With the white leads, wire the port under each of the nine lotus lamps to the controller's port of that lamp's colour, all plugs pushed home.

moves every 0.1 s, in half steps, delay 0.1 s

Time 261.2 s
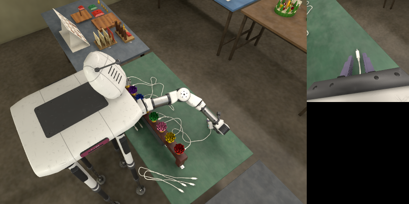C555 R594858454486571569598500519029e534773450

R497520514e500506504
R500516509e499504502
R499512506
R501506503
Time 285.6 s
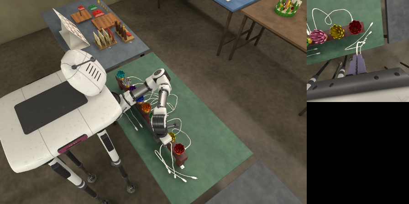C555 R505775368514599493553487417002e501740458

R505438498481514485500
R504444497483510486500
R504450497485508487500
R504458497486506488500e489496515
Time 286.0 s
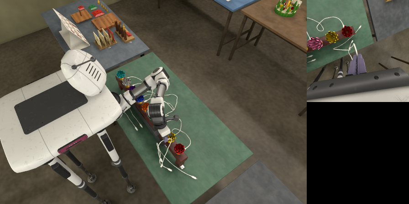C555 R506762367522595478542470414002e499741462

R503466499488504489500
R501474498493504492500
R503484499496502495500
hold
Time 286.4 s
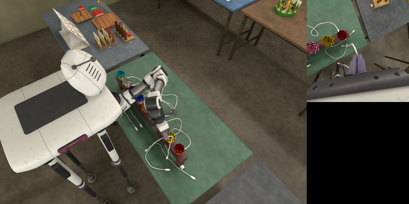C555 R506753367529591469536460416002e497740465

R500498500
hold
hold
hold
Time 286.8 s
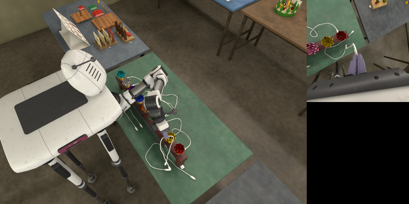C555 R507753367530590468536459416002e497740465

hold
hold
hold
hold
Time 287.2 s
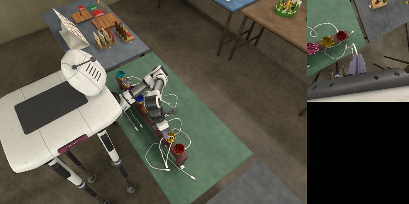C555 R507753367530590469536459416002e497740465

hold
hold
hold
hold
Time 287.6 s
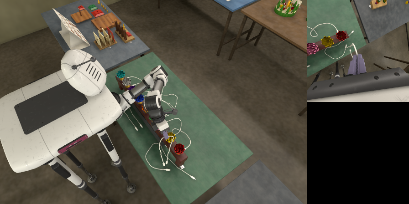C555 R507753367530590469536459416002e497740465

hold
hold
hold
hold
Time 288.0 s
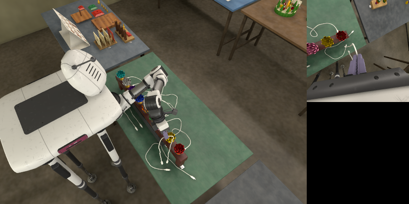C555 R507753367530590469536459416002e497740465

hold
hold
hold
hold
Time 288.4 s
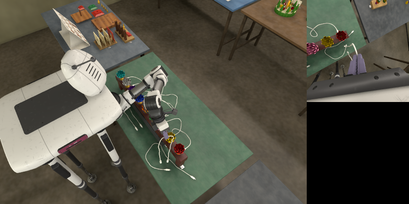C555 R507753367530590469536459416002e497740465

hold
hold
hold
hold
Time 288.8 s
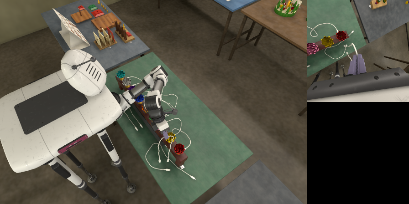C555 R507753367530590469536459416002e497740465

hold
hold
hold
hold
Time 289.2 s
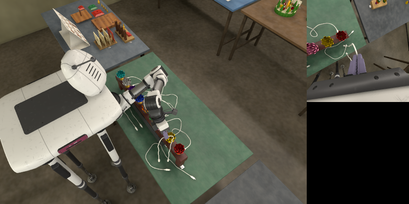C555 R507753367530590469536459416002e497740465

hold
hold
hold
hold
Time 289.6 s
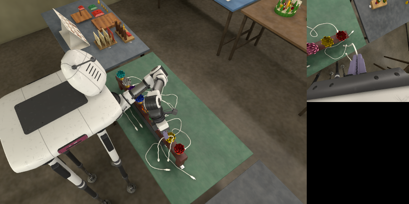C555 R507753367530590469536459416002e497740465

hold
hold
hold
hold
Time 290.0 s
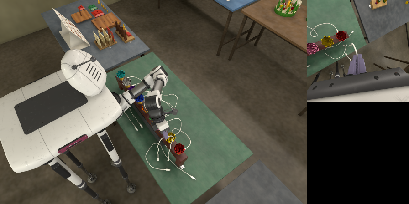C555 R507753367530590469536459416002e497740465

hold
hold
hold
R500498500
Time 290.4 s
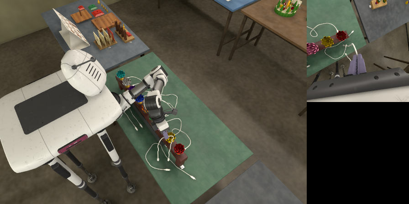C555 R507753367530590469536459416002e497740465

R500488500498500499500
R500474500497502498500
R500452500494504494500
R503434499489506491500
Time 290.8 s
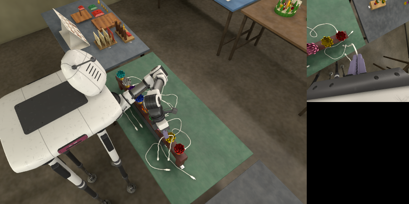C555 R507749367530589467534457416002e497739465

R503422499483508486500e492490507
R503418499477512480500e491500516
R503422502473512478500e494510519
R507428504472510477500
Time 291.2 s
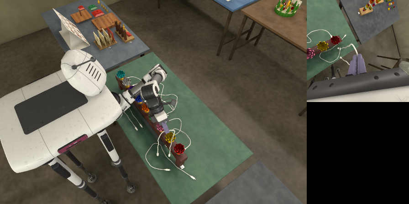C555 R507734366537582455525445420002e496738466

R515430506473506475500
R522432510473504475500
R536430518474502474500
R551430528478498474500
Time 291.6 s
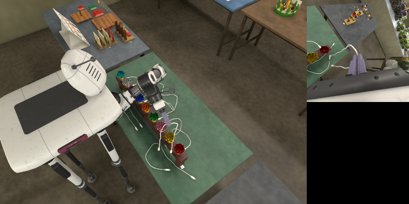C555 R510719368547563438509427432002e495742470

R568440538485490478500e489514524
R582454546492484482500e485504523
R591470554502476485500
R595486556509470489500
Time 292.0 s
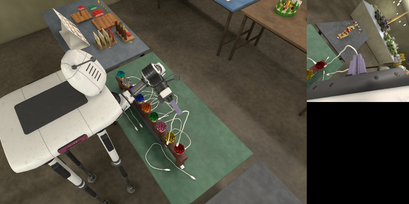C555 R524706376560547435499419441002e493745474

R593498555514468492500
R590510553516468495500
R590522553516466495500e483482509
R588536552516466495500e486486508
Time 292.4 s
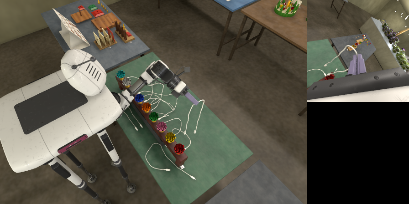C555 R546706390576548457510426434002e489741477

R581552548518468496500e491496509
R572566543517472498500e496504507
R565580536517474498500e498510508
R553588532519476499500
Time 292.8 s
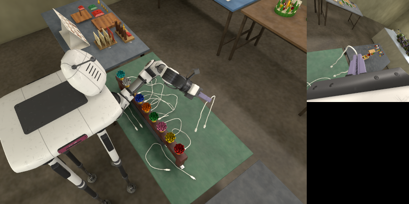C555 R563718400584551482524434429002e488742479

R543594526521478500500
R537594521522480501500
R531588518522484501500
R526578515521486500500
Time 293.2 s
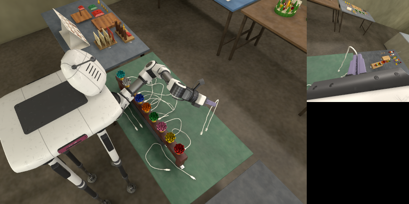C555 R571735405586552501535444425002e489744479

R521564512518490501500
R516550509513492501500
R511534509509494500500
R508522507506498501500e499496497
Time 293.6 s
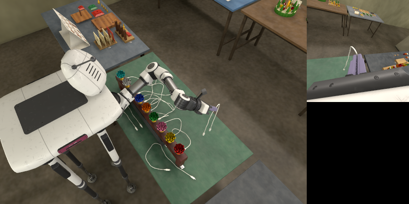C555 R576750408585551515541455421002e491746477

R503510502
R500502500502500501500
hold
hold
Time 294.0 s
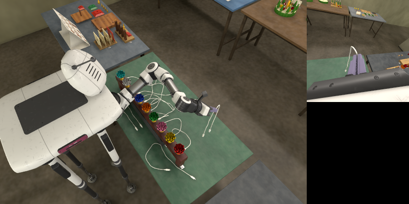C555 R577753409584551517542457420002e491745477

hold
hold
hold
hold
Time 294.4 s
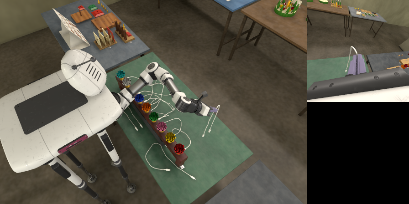C555 R577753409584551517542458420002e491745477

hold
hold
hold
R497514510504496500500
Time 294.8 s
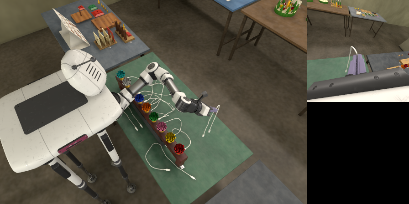C555 R577753409584551517542458420002e491745477

R493530524507494499500
R491546536512492500500
R485556547516490500500
R482564561521486500500
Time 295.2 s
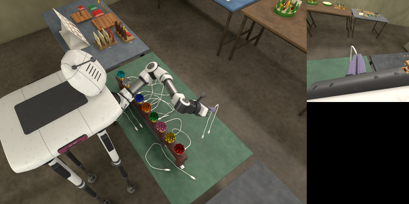C555 R576759413583550523545462419002e489746479

R479568573522484501500
R475564585522482501500
R473558593522482501500e466498532
R472550599522482501500
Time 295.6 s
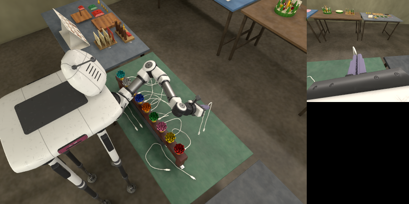C555 R571772428580545540554475420002e484749485

R471544601522482501500
R470538602521482500500
R469532604520484502500
R468528606518486501500e441492536
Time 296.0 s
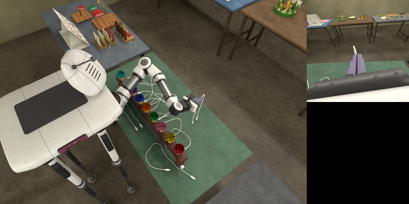C555 R564782450573538557565488425002e475749493

R470524607516488500500
R469522604514492499500
R468520606514494499500
R467522603512496500500
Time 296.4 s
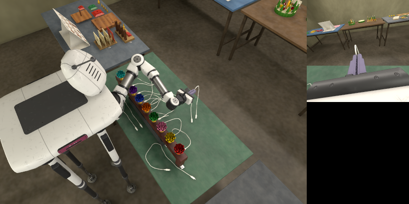C555 R557788473568530567571497430002e462748501

R466528600509498500500
R467536599e416502526
R469544595502502501500
R469556588501504503500
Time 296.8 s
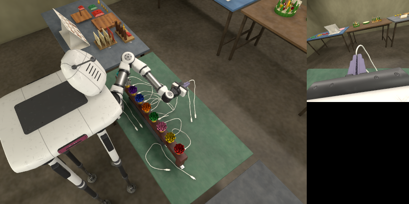C555 R549795497567526570572502431002e440749508

R471568580497504505500
R474580570491504509500
R477588565486504513500
R477594561484506521500
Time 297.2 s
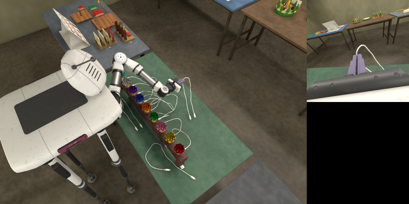C555 R543808512567530567570503429002e430754510

R477596558481506526500
R477598554477504528500
R480600548475504527500e505494498
R483600543476506523500e512500500
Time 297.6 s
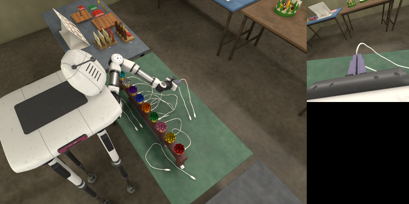C555 R537832526562554558567504425002e425756511

R485594540479504518500
R486582533483502514500
R489570524491502509500
R493556517494502506500
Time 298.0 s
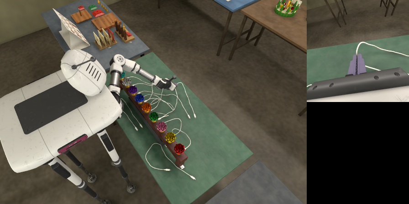C555 R534849534556567548564501423002e427759511

R494544515
R496530511497500501500
R498522508
R498512503
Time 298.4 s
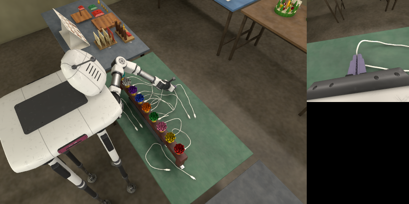C555 R533859537555570545564500423002e429764512

R499506502
hold
hold
hold
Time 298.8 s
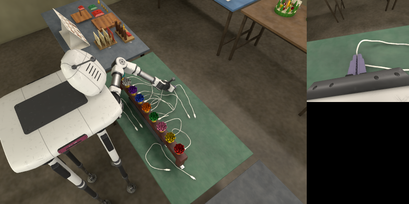C555 R532861537555570545564500423002e429766512

R500498500500500500527
hold
hold
hold
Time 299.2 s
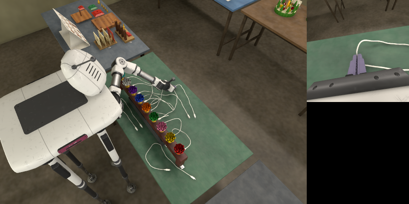C555 R532861537555570545564500423002e429766512

hold
hold
hold
hold
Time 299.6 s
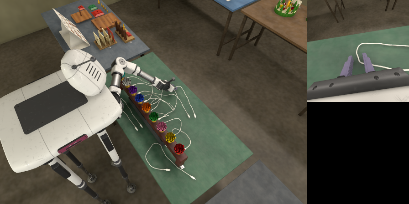C555 R532861537555570545564500423029e429766512

R500496500
R503486499
R505472498504506497500
R509460496507512495500
R510456494511518492500
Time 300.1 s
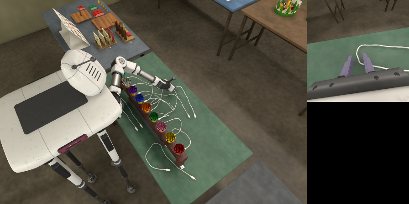C555 R533858537556570545562500422029e428763512

R516456493513524489500
R518456492512528486500
R519458487511532485500
R519456486510534487500
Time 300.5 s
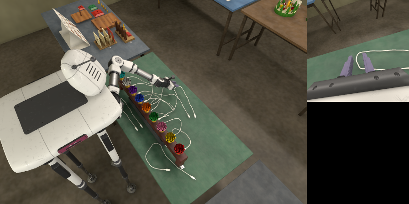C555 R537847535570560539546504411029e420762512

R521454482507536488500
R522454480506536490500
R521454475505536491500
R522458469506536494500
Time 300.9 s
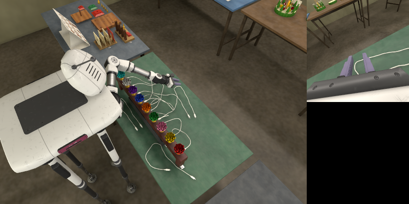C555 R541838531583552521522506403029e416761511

R523462467505538496500
R523466463505538498500
R523470460505536498500
R524476454504536500500
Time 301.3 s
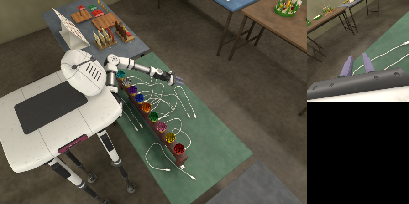C555 R546830524587550500494510401029e419756511

R521482450503538502500
R520490445501538503500
R518498444500538504500
R515504444502536505500
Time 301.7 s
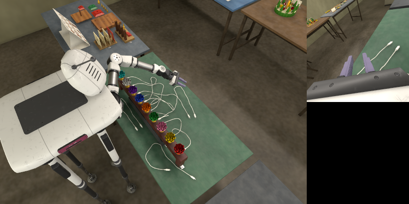C555 R551826514584551480470511405029e424754510

R513508445503536506500e549490495
R508514445504536509500
R505520446503536511500
R504528445503536511500
